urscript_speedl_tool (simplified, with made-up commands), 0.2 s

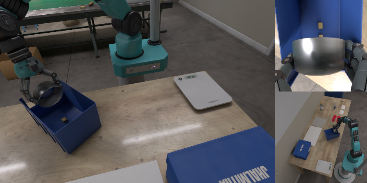R -334 364 423, 27 94 -21, -61 0 -79, 79, tips 0 -50 121, 19 44 123, 0 44 123, -19 40 123. Camera 1360, -3 66 75, 100 5 0

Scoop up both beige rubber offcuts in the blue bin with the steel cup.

speedl(in_tool([-0.080, -0.001, 0.165, -0.02, 0.43, -0.01]), a=5)
rq_move(100)
set_thumb([0.000, 0.000, 0.000])
set_index([0.000, 0.000, 0.000])
set_middle([0.000, 0.000, 0.000])
set_ring([0.000, 0.000, 0.000])
